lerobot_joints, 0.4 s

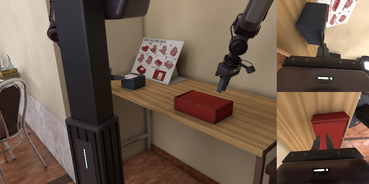R joints 23 80 -64 103 -40 -4 32, 353 -342 128, 14 28 -95, -94 34 -4, 20. L joints 13 40 -56 43 8 64 -49, 473 284 80, 63 -77 -13, 9 -9 99, 0. Torso joints 932. Base. Camera -665 -568 481, 79 52 -33, 53 -85 -6
{"right_j1.pos": 22.9, "right_j2.pos": 79.8, "right_j3.pos": -64.1, "right_j4.pos": 103.5, "right_j5.pos": -39.8, "right_j6.pos": -4.0, "right_j7.pos": 31.7, "right_grip.pos": 18, "left_j1.pos": 12.7, "left_j2.pos": 40.0, "left_j3.pos": -56.0, "left_j4.pos": 42.5, "left_j5.pos": 8.2, "left_j6.pos": 64.4, "left_j7.pos": -49.1, "left_grip.pos": 0, "t1.pos": 932.4, "forward.pos": 0.0, "left.pos": 0.0, "turn_left.pos": 0.0}

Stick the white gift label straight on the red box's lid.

{"right_j1.pos": 22.9, "right_j2.pos": 79.8, "right_j3.pos": -64.1, "right_j4.pos": 103.5, "right_j5.pos": -39.8, "right_j6.pos": -4.1, "right_j7.pos": 31.7, "right_grip.pos": 18, "left_j1.pos": 6.2, "left_j2.pos": 48.0, "left_j3.pos": -53.6, "left_j4.pos": 56.2, "left_j5.pos": 10.5, "left_j6.pos": 59.1, "left_j7.pos": -47.9, "left_grip.pos": 0, "t1.pos": 932.5, "forward.pos": 0.1, "left.pos": 0.0, "turn_left.pos": 0.0}
